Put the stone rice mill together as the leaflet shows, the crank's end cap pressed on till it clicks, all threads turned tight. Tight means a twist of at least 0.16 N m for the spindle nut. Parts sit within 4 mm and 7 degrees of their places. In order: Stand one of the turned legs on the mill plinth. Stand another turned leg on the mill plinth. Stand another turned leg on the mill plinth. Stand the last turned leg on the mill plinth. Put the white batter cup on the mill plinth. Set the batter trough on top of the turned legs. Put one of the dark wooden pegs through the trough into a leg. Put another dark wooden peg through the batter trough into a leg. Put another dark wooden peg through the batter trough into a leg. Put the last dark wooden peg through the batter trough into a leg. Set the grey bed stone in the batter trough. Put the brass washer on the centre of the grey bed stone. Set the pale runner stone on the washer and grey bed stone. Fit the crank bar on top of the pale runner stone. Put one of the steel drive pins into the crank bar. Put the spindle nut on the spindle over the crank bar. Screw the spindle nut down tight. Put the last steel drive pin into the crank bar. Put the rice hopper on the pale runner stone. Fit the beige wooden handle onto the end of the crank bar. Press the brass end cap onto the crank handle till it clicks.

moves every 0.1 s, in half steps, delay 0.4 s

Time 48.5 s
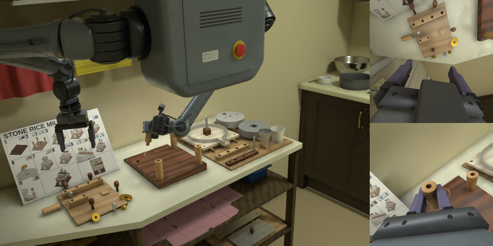C522 R451649614466542584594521527029e535578595 L402626529500600500599500512094e372524470

R496530499498498500500
hold
hold
hold
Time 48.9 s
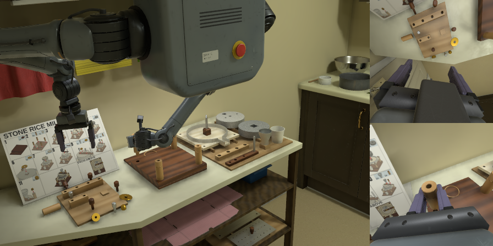C522 R437659609468539586594500535029e521585581 L402626528500600500599500512094e372524470

hold
hold
hold
R499510496
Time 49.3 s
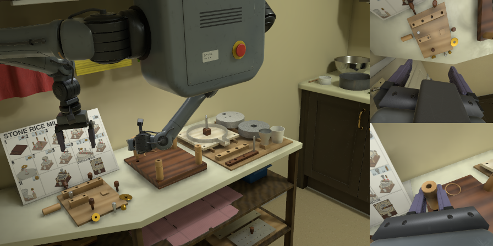C522 R437661609467540585593501536029e521587578 L402626528500600500599500512094e372524470

R501520494
R501526494
R500528498
R498526499
R500524500500500500500
R500514500
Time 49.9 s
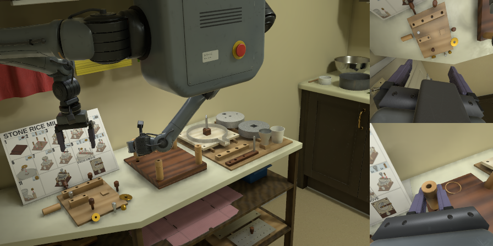C522 R437664608467540586593500536029e520588576 L402626528500600500599500512094e372524470

hold
hold
hold
R502502500500500500517
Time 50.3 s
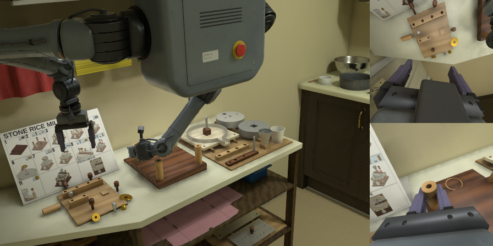C522 R436670608467539586593501536029e519590571 L402626528500600500599500512094e372524470

hold
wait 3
R500500500
hold
hold
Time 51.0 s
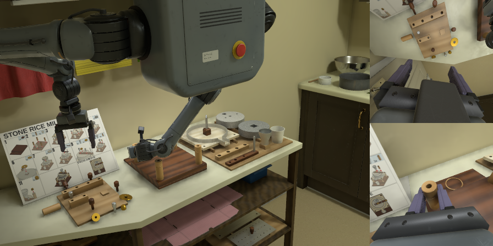C522 R437670608467539586593501536039e519591570 L402626528500600500599500512094e372524470

R500474500
R500444500
R505426505
R515422505500500500540
R546438514496500499540
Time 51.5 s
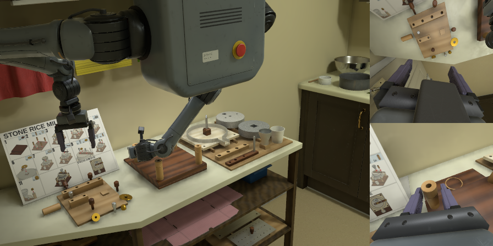C522 R437669608467540586593501536046e519591570 L402626528500600500599500512094e372524470

R579462522489502496540
R601484527483502496540
R605496528479502497540
R607504528476504495537
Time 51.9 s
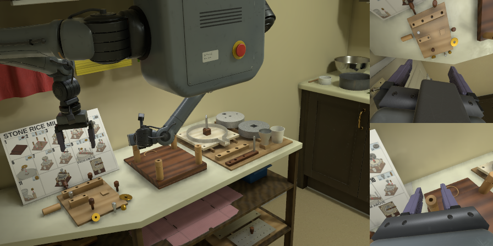C522 R439653609466540585593501536046e522583583 L402626528500600500599500512094e372524470

R607508526476504495500
R606508524478502495500
R607508526478502495500
R607508526477504497500
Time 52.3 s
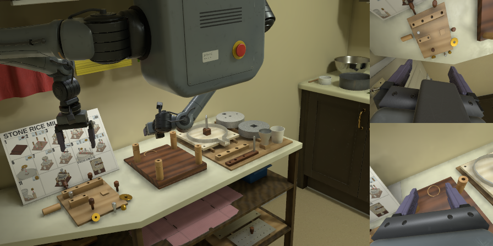C522 R461650615469553579594503534076e540576599 L402626529500600500599500512094e372524470

R607508526477504497500
R607508526478502495500
R607506526478502495500
R608506524476504493500
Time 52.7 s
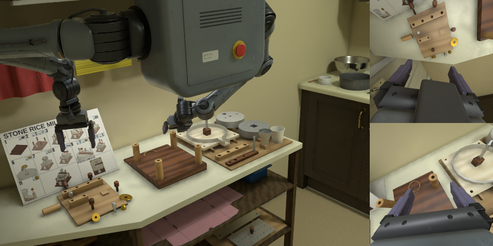C522 R485652620474568569595505531091e572575600 L402626528500600500599500512094e372524470

R610508523476504493500
R606508524476504493500
R606508524476504493500
R606506524476504493500
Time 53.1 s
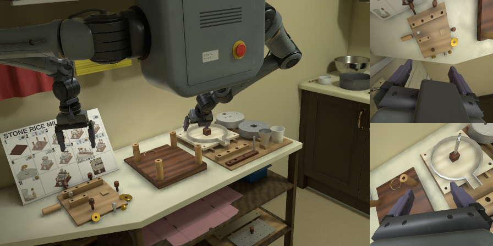C522 R509653626477579557596507528091e598567593 L402626528500600500599500512094e372524470

R608506524478506493500
R608506524478506493500
R608506522478504493500
R606504524478504493500
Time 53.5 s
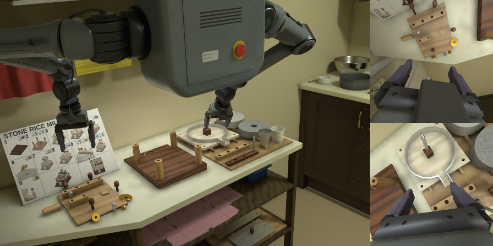C522 R533655631483589542597507523091e610554592 L402626528500600500599500512094e372524470

R606504524477504491500
R606504524477504491500
R608504524478506493500
R606506522478506493500
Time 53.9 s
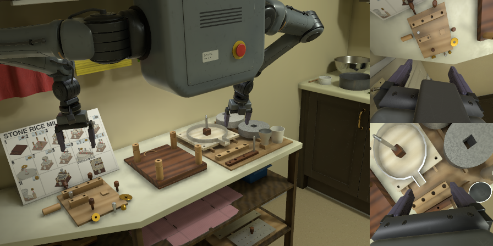C522 R557656636489596527598506519091e616542591 L402626528500600500599500512094e372524470

R606508522480504492500
R602516523484502493500
R596522524491502496500
R570530518
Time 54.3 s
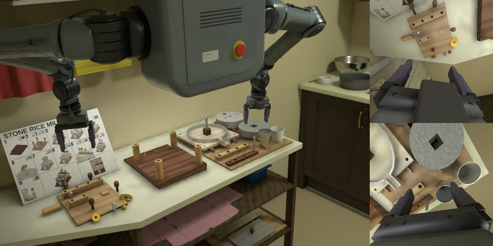C522 R582657642496599510599503514091e618538590 L402626528500600500599500512094e372524470

R544532510500500498500
R519522504
hold
R502500501
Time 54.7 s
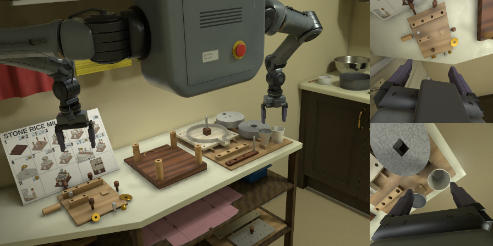C522 R603661647499600500599501512091e616542592 L402626528500600500599500512094e372524470

hold
hold
hold
R499518504
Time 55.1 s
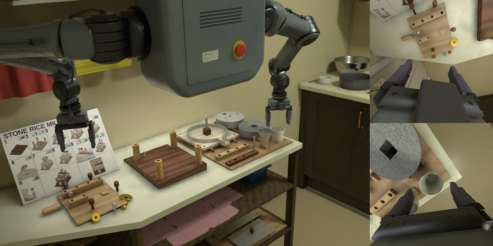C522 R607665648499600500599501512091e614546592 L402626528500600500599500512094e372524470

R499534506
R497544503
R500544502
R500536500
R500524500
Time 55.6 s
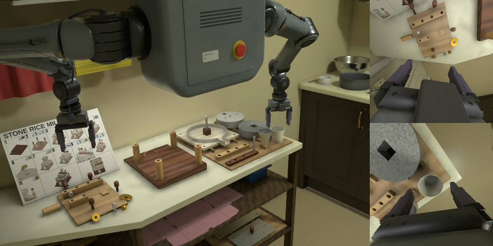C522 R607667649500600500599500512091e613548592 L402626529500600500599500512094e372524470

hold
hold
R500500502501500498495
hold
